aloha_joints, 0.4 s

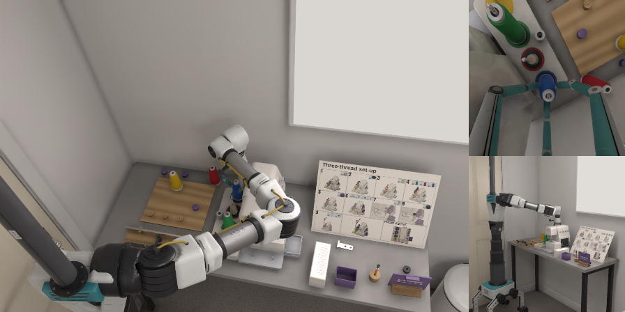R joints 65 57 -72 100 77 -85 21, 579 -342 883, 2 6 -100, 94 33 4, 42, tips 0 -27 199, 26 15 199, -22 13 199. Torso joints 403. Base. Camera -418 -512 2281, 63 11 -77, 6 -99 -9
[1.130, 1.004, -1.259, 1.746, 1.346, -1.485, 0.366, 0.24, 0.000, -0.027, 0.199, 0.026, 0.015, 0.199, -0.022, 0.013, 0.199, 0.403, 0.000, 0.000, 0.000]

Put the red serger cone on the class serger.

[1.138, 1.006, -1.255, 1.754, 1.352, -1.495, 0.370, 0.27, 0.000, -0.031, 0.199, 0.028, 0.016, 0.199, -0.027, 0.016, 0.199, 0.403, 0.000, 0.000, 0.000]
